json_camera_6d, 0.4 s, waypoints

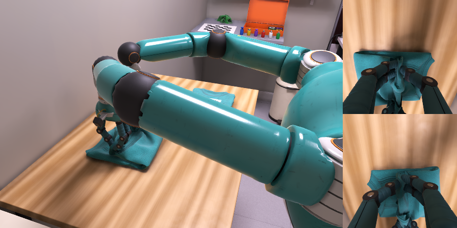R -130 24 969, -3 86 51, 94 19 -27, 1, tips 0 -7 145, 12 10 147, -12 13 145. L -173 87 865, -2 86 51, -94 -19 27, 3, tips 0 8 145, 12 -11 147, -12 -14 146. Base. Camera 572, 2 -86 -50
{"right": {"position": [-0.130, 0.024, 0.969], "rotation": [0.328, -0.470, 0.819, 0.944, 0.192, -0.268], "gripper": 0.001, "thumb": [0.000, -0.007, 0.145], "index": [0.012, 0.010, 0.147], "middle": [-0.012, 0.013, 0.145]}, "left": {"position": [-0.173, 0.087, 0.865], "rotation": [-0.331, 0.473, -0.817, -0.943, -0.188, 0.274], "gripper": 0.003, "thumb": [0.000, 0.008, 0.145], "index": [0.012, -0.011, 0.147], "middle": [-0.012, -0.014, 0.146]}, "base": [0.000, 0.000, 0.000]}

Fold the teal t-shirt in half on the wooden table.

{"right": {"position": [-0.133, 0.025, 0.970], "rotation": [0.335, -0.469, 0.818, 0.942, 0.197, -0.272], "gripper": 0.000, "thumb": [0.000, 0.012, 0.135], "index": [0.012, -0.005, 0.140], "middle": [-0.012, 0.002, 0.141]}, "left": {"position": [-0.176, 0.087, 0.866], "rotation": [-0.336, 0.471, -0.816, -0.942, -0.194, 0.276], "gripper": 0.000, "thumb": [0.000, -0.012, 0.134], "index": [0.012, 0.006, 0.139], "middle": [-0.012, 0.002, 0.140]}, "base": [0.000, 0.000, 0.000]}
